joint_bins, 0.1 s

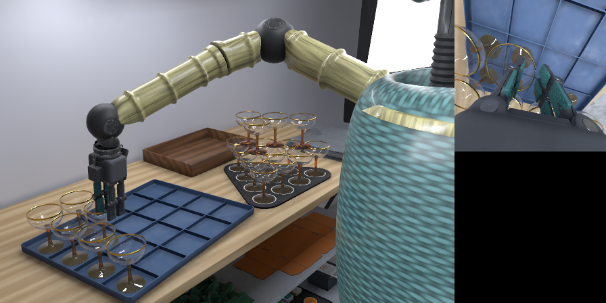R joints 112 2 65 85 -71 -68 -23, 741 225 110, 10 1 -99, -98 -15 -10, 29. Torso joints 566. Camera -215 770 631, 66 -67 -34, -72 -69 -3

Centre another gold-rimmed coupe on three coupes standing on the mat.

128 128 128 128 128 128 128 4 128
